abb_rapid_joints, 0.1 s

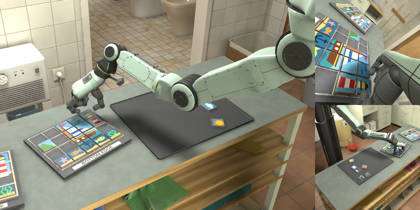R joints 10 44 54 31 -78 -65, 798 -19 39, 7 -5 -100, 61 79 0, 30, tips 22 23 128, 22 90 130, 8 53 89, -14 48 80. Torso joints 625. Base. Camera -22 860 891, 41 -71 -57, -85 -52 4
MoveAbsJ [10.2,44.3,54.2,31.0,-77.7,-65.5], vmax, fine, tool0;
g_MoveTo 29.6;
Set_thumb [22.2,22.7,128.4];
Set_index [22.0,89.9,130.1];
Set_middle [8.3,52.8,89.3];
Set_ring [-13.8,48.2,79.6];
Set_torso [625.4];
Set_base [0.0,0.0,0.0];

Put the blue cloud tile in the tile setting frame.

MoveAbsJ [9.4,41.4,59.9,27.2,-75.6,-54.6], vmax, fine, tool0;
g_MoveTo 29.7;
Set_thumb [22.1,22.4,128.3];
Set_index [22.0,90.0,130.1];
Set_middle [8.3,52.8,89.4];
Set_ring [-13.8,48.2,79.7];
